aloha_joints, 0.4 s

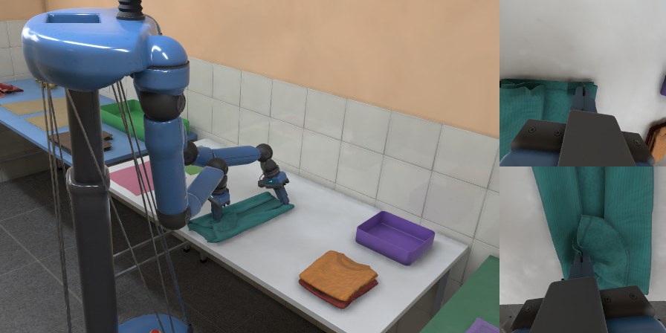R joints -52 2 98 4 -89 27, 327 120 34, 7 20 -98, 43 -89 -15, 3. L joints 2 18 73 15 -68 23, 631 185 27, 39 -23 -89, 40 -83 39, 3. Torso joints 708. Base. Camera -105 -1432 953, 31 86 -40, 95 -31 5
[0.043, 0.309, 1.278, 0.267, -1.191, 0.406, 0.03, -0.902, 0.042, 1.710, 0.066, -1.549, 0.472, 0.03, 0.708, 0.000, 0.000, 0.000]

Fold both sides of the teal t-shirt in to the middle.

[0.042, 0.309, 1.278, 0.267, -1.191, 0.407, 0.22, -0.902, 0.042, 1.709, 0.066, -1.549, 0.472, 0.23, 0.708, 0.000, 0.000, 0.000]
